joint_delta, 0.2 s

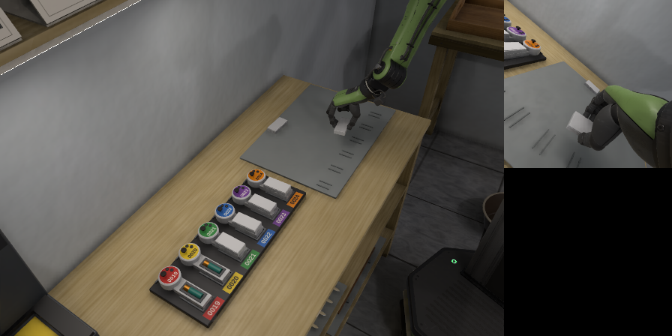R joints -51 65 100 -46 114, 226 -547 81, 1 -2 -100, 49 -87 2, 28, tips 15 25 124, 23 67 126, 6 68 125, -10 41 58. Torso joints 821. Base. Camera 1023 166 918, -39 -60 -70, -81 58 -5

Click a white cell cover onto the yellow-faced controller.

R434595472583571485t504538484i498478493m499481493r500501499
